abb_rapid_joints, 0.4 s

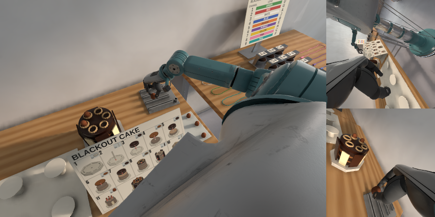R joints 6 57 -15 100 54 -51 4, 437 -398 1070, -1 0 -100, 98 22 -1, 8, tips 15 30 124, 15 61 125, 7 45 63. L joints -22 53 35 87 103 -93 -129, 289 501 1122, 48 -10 -87, 17 98 -2, 24, tips 15 -20 124, 15 -74 126, 7 -43 74. Torso joints 558. Base. Head -48 52. Camera 66 -56 1608, 41 -46 -79, -74 -67 0
T_ROB_R: MoveAbsJ [5.6,57.2,-14.7,99.6,54.2,-51.3,4.1], vmax, fine, tool0;
T_ROB_R: g_MoveTo 7.7;
T_ROB_R: Set_thumb [15.1,30.5,124.1];
T_ROB_R: Set_index [15.4,61.0,125.4];
T_ROB_R: Set_middle [6.8,45.3,63.4];
T_ROB_L: MoveAbsJ [-22.4,52.9,35.1,86.8,102.7,-93.2,-129.5], vmax, fine, tool0;
T_ROB_L: g_MoveTo 23.8;
T_ROB_L: Set_thumb [15.3,-19.8,124.1];
T_ROB_L: Set_index [15.2,-74.0,125.5];
T_ROB_L: Set_middle [6.6,-43.2,73.9];
Set_torso [557.6];
Set_base [0.0,0.0,0.0];
Set_head [-47.9,52.0];

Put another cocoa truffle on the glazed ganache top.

T_ROB_R: MoveAbsJ [21.5,39.5,-23.4,95.6,31.6,-64.4,21.5], vmax, fine, tool0;
T_ROB_R: g_MoveTo 0.0;
T_ROB_R: Set_thumb [16.0,40.7,121.6];
T_ROB_R: Set_index [17.5,51.3,122.3];
T_ROB_R: Set_middle [6.8,44.8,63.6];
T_ROB_L: MoveAbsJ [-22.4,52.9,35.1,86.8,102.8,-93.3,-129.5], vmax, fine, tool0;
T_ROB_L: Set_thumb [15.6,-19.6,124.0];
T_ROB_L: Set_middle [6.6,-43.3,73.6];
Set_base [0.0,-0.2,0.0];
